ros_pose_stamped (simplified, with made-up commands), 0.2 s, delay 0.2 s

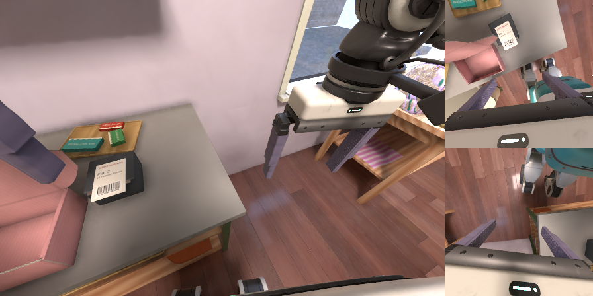R 321 -190 174, 0 0 -100, 0 100 0, 128. L 259 221 311, 0 0 -100, 0 -100 0, 128. Base. Camera 149 -9 436, 68 -8 -73, -11 -99 0
right_pose: {position: {x: 0.3208, y: -0.1895, z: 0.1740}, orientation: {x: 0.000, y: -1.000, z: 0.000, w: 0.001}}
right_gripper: {position: 0.1280}
left_pose: {position: {x: 0.2592, y: 0.2209, z: 0.3110}, orientation: {x: 1.000, y: 0.000, z: 0.000, w: 0.001}}
left_gripper: {position: 0.1280}
base: {forward: 0.0000, left: 0.0000, turn_left: 0.000}

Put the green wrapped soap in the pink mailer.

right_pose: {position: {x: 0.3206, y: -0.1895, z: 0.1741}, orientation: {x: 0.000, y: -1.000, z: 0.000, w: 0.000}}
left_pose: {position: {x: 0.2591, y: 0.2209, z: 0.3111}, orientation: {x: 1.000, y: 0.000, z: 0.000, w: 0.000}}
base: {forward: 0.0000, left: 0.0000, turn_left: 0.260}
